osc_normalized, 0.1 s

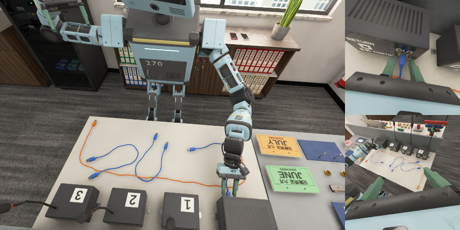R 283 -333 521, 64 44 -63, 58 -82 2, 110. L 706 350 55, 71 1 -70, 1 -100 0, 36. Base. Camera 910 99 789, -64 -2 -77, -8 100 3

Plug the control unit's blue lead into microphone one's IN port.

[0.000, 0.000, 0.000, 0.000, 0.000, 0.000, -1.00, -0.039, 0.001, 0.049, 0.001, 0.003, -0.026, 0.35, 0.000, 0.000, 0.000]
